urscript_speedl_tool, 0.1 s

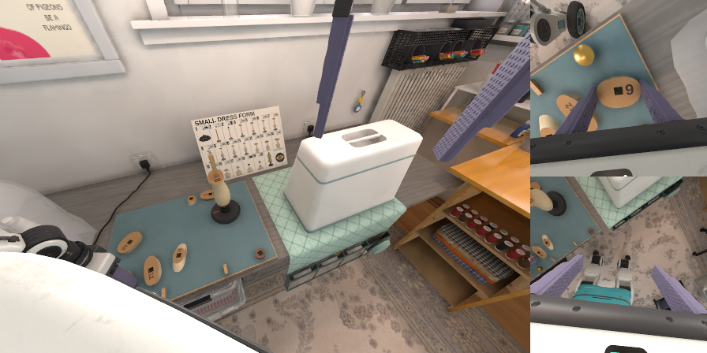R 138 116 187, 0 100 0, 94 0 -35, 128. L -446 605 157, 0 100 0, -100 0 1, 77. Base. Camera 632, 0 70 71, 100 0 0

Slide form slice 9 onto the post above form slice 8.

speedl(in_tool([0.000, 0.000, 0.000, 0.00, 0.00, 0.00]), a=5) # right
rq_move(0) # right
speedl(in_tool([0.000, 0.000, -0.070, 0.00, 0.00, 0.00]), a=5) # left
rq_move(112) # left
set_base([0.000, 0.000, 0.00])
